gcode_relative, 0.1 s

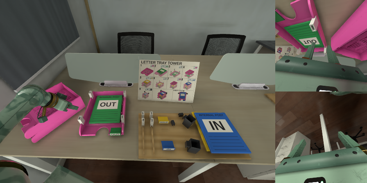R 169 -326 725, 41 0 -91, -2 100 -1, 110. L 376 502 912, 49 -5 -87, 11 99 0, 40. Base. Head 20 44. Camera 134 28 1404, 68 25 -69, 34 -94 0

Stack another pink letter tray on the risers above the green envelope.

T2 G91 G1 X-5.6 Y21.3 Z-1.5 A0.2 B-0.1 C-2.2 S39.7
